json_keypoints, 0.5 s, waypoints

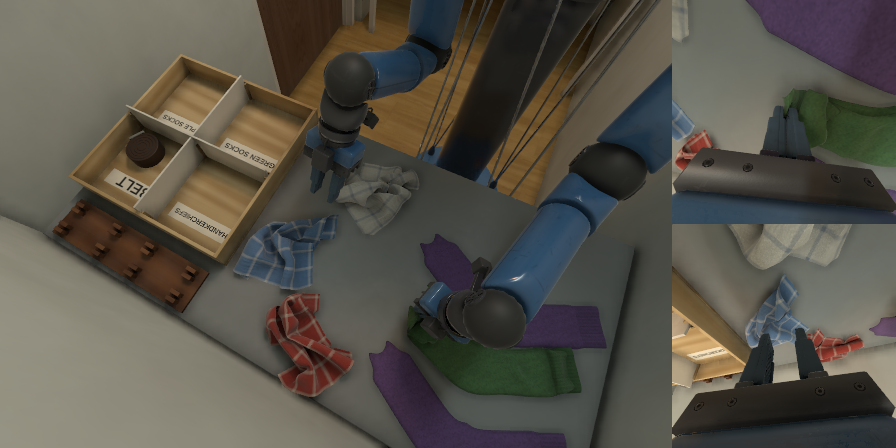R 389 -295 146, 40 -9 -91, 23 97 0, 30. L 522 -40 55, -11 -25 -96, 36 89 -27, 5. Base. Camera 660 -139 731, -33 -17 -93, -36 93 -4
{"right": {"points": [341.6, -284.4, 255.6, 383.4, -319.5, 145.9, 394.7, -270.7, 146.0]}, "left": {"points": [534.5, -9.4, 170.3, 526.2, -28.6, 51.5, 517.2, -50.8, 58.3]}, "base": [0.0, 0.0, 0.000]}

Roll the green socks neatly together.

{"right": {"points": [342.8, -283.6, 255.7, 383.4, -319.2, 145.7, 395.3, -270.6, 145.7]}, "left": {"points": [552.7, 35.6, 168.0, 536.2, -4.5, 55.4, 527.1, -26.4, 67.6]}, "base": [-0.2, 0.0, 0.001]}
